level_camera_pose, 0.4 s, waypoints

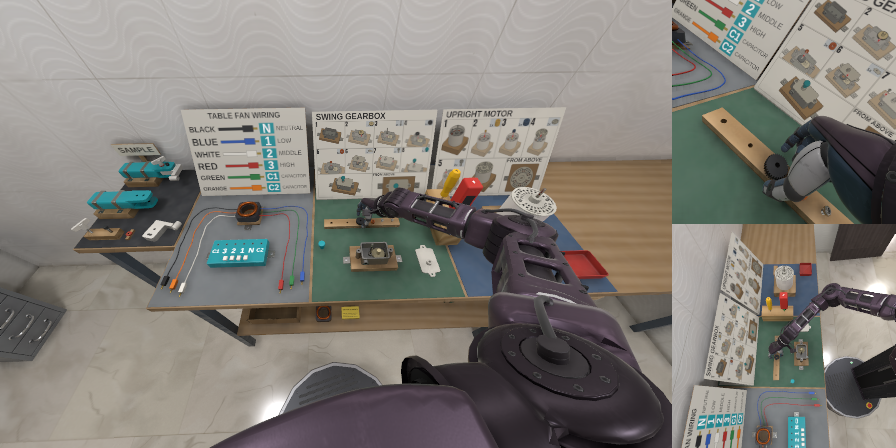R 85 599 486, -26 96 -6, -24 0 97, 27, tips 13 12 105, 13 67 105, 5 37 62, -8 33 55, -18 33 50. Base. Head -17 52. Camera 1449, 0 79 61, 100 0 0
R521650372474596494476500597027t500500500i500500500m500500500r500500500l500500500 B500500500 E500500

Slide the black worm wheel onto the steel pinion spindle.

R521650372475596494476500597020t500505500i500495500m500500499l501500500 E503498
